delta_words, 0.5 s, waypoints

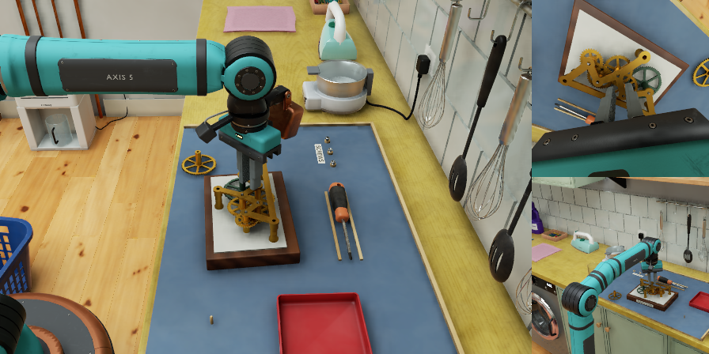R -26 577 750, 0 100 0, -73 0 69, 17. Camera 694, 0 61 80, 100 -1 0

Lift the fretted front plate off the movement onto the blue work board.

R down 18 away 1
